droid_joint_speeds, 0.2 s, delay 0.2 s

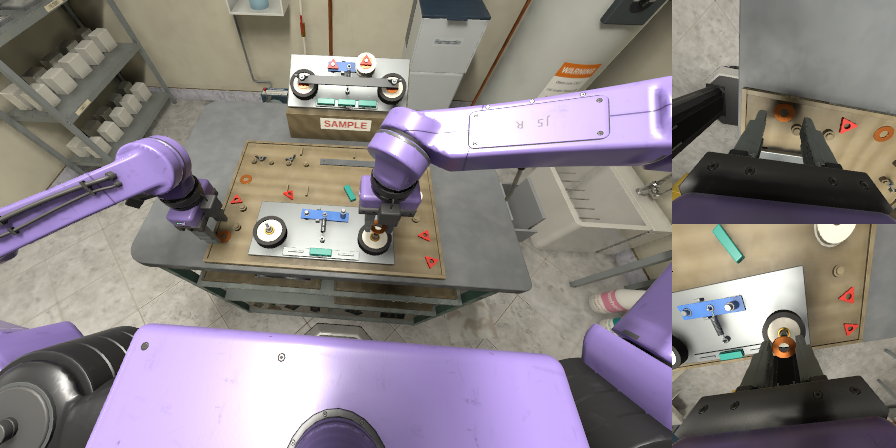R joints 131 32 64 125 94 84 56, 358 -66 115, 0 0 -100, 0 -100 0, 33. L joints 110 87 70 136 -54 -108 -7, 355 300 54, 0 -1 -100, 100 0 0, 48. Torso joints 727. Base. Head 4 61. Camera 115 5 545, 48 3 -88, 7 -100 0

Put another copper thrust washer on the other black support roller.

[-0.07, -0.02, -0.06, 0.04, -0.07, -0.11, 0.10, 0.68, -0.14, -0.02, -0.14, -0.02, -0.32, 0.26, -0.11, 0.49, 0.000, 0.000, 0.000, 0.00, 0.00, 0.00]
